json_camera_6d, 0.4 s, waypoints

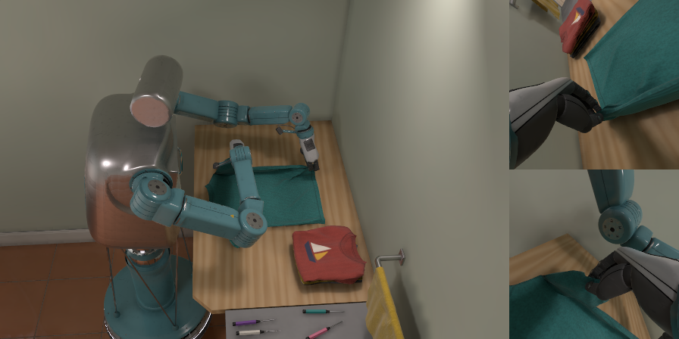R -71 -36 1939, -3 49 87, -4 -87 49, 0, tips 16 43 122, 21 56 125, 4 53 124. L 211 -16 1983, 12 50 86, -38 -77 51, 1, tips 16 -41 122, 21 -57 124, 4 -57 124. Base. Camera 2220, 2 -71 -71
{"right": {"position": [-0.071, -0.036, 1.939], "rotation": [-0.999, 0.024, -0.047, -0.044, -0.872, 0.487], "gripper": 0.000, "thumb": [0.016, 0.043, 0.122], "index": [0.021, 0.056, 0.125], "middle": [0.004, 0.053, 0.124]}, "left": {"position": [0.211, -0.016, 1.983], "rotation": [-0.917, 0.385, -0.100, -0.380, -0.774, 0.506], "gripper": 0.001, "thumb": [0.016, -0.041, 0.122], "index": [0.021, -0.057, 0.124], "middle": [0.004, -0.057, 0.124]}, "base": [0.000, 0.000, 0.000]}

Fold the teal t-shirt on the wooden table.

{"right": {"position": [-0.069, -0.014, 1.920], "rotation": [-0.998, 0.022, -0.051, -0.042, -0.901, 0.432], "gripper": 0.000, "thumb": [0.017, 0.054, 0.118], "index": [0.020, 0.046, 0.121], "middle": [0.005, 0.051, 0.122]}, "left": {"position": [0.212, -0.006, 1.974], "rotation": [-0.914, 0.401, -0.064, -0.383, -0.798, 0.466], "gripper": 0.000, "thumb": [0.017, -0.052, 0.118], "index": [0.021, -0.049, 0.121], "middle": [0.005, -0.054, 0.123]}, "base": [0.000, 0.000, 0.000]}
